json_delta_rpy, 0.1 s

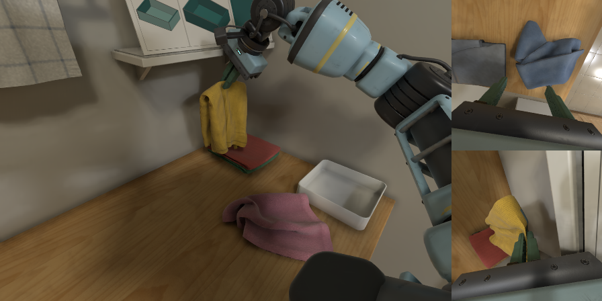R 625 -480 275, 62 1 -79, 79 -4 62, 5. L 415 450 205, 1 -1 -100, -100 0 -1, 78. Base. Head -45 32. Camera 209 -63 426, 60 -60 -53, -71 -71 0

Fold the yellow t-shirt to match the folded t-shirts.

{"right": {"grip": 0.05}}
